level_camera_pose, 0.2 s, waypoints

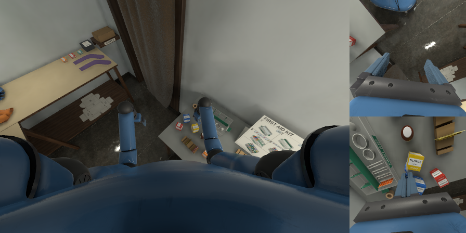R 178 806 397, 0 100 0, -80 -1 -60, 5. L -259 742 333, -1 100 4, -100 -1 -3, 94. Base. Camera 938, 0 88 47, 100 0 0
R545701349500600500420499440005 L435686333499600504400499497094 B500500500

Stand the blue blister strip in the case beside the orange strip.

R550701356500600500404500473006
